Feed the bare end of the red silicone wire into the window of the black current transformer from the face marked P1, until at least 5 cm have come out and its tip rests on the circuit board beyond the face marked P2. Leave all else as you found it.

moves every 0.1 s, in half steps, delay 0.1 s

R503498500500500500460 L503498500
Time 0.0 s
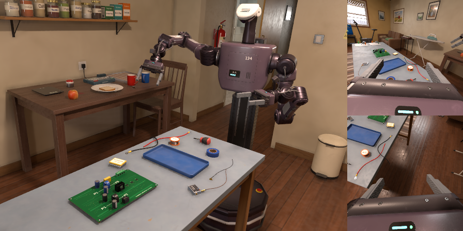C520 R468591632473575439404487527110e520538742 L585588559403507477477499597110e667630628

R504502492500500500460
R505508478500500500460
R508516457500502500500
R510524437497504500460
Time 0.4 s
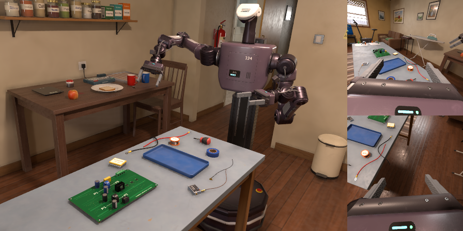C520 R469593627473575439405487527087e515539739 L585587559403507477477499597110e667630628

R512530422497504500460 L503500500
R513534413497502500460
R514536407497502500463
R515536406499504498500
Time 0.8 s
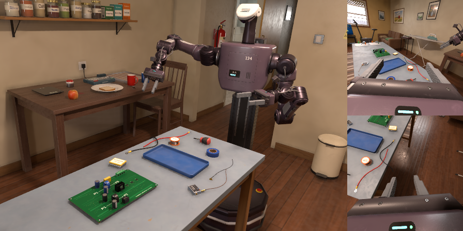C520 R471600611472574439405489529037e503543729 L585588559403507477477499597110e667630628

R515536406499504498500
R515536406497504500500
R514536407497504500500
R514536407497504500500
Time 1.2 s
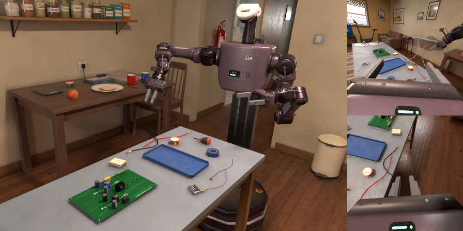C520 R474610587471574439406491533022e486558704 L585588559403507477477499597110e667630628

R514536407497504500500
R515538409497504500500e485546408
R513548413496508498500e492538416
R511558423492510496500e502542428
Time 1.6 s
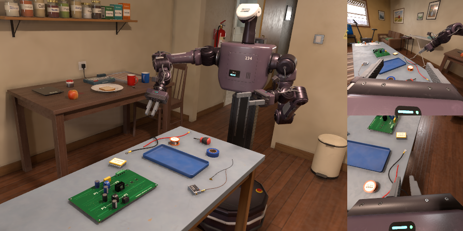C520 R477620566470573438407493537022e483569684 L585588559403507477477499597110e667629628

R508564438492512496500
R505566454492514496500
R504554468492512496500
R502540480493508498500
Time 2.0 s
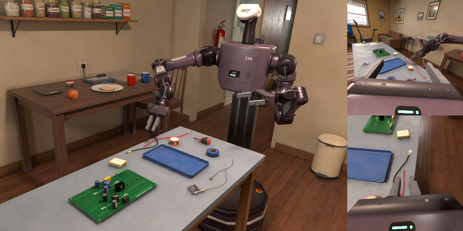C520 R479634555467571437411498545022e485578674 L585588559403507477477499597110e667630628

R499520490494504500500
R503506497
hold
R501498502500500500500
